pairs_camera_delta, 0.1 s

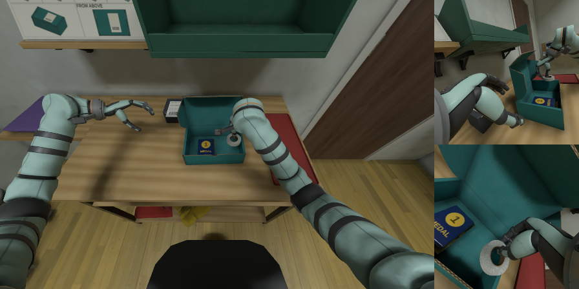R 63 -40 559, 1 60 80, -4 -80 60, 4, tips 13 30 105, 18 46 105, 3 48 105. L -254 -84 507, 66 55 50, -57 81 -14, 59, tips 13 -4 105, 18 -75 105, 3 -75 105. Base. Head 0 43. Camera 1314, 0 -60 -80

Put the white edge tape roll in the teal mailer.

R: position x=-19 y=+12 z=+30 rotation rx=+0.2 ry=-0.5 rz=+0.2 grip=-4 thumb thumb_x=+1 thumb_y=+14 thumb_z=-5 index index_x=-1 index_y=-9 index_z=-3 middle middle_x=+0 middle_y=-5 middle_z=-2 | L: position x=+0 y=+0 z=+0 rotation rx=+0.0 ry=+0.0 rz=+0.0 thumb thumb_x=+0 thumb_y=+0 thumb_z=+0 index index_x=+0 index_y=-1 index_z=+0 middle middle_x=+0 middle_y=-1 middle_z=+0 | base forward=+0 left=+0 turn_left=+0.0
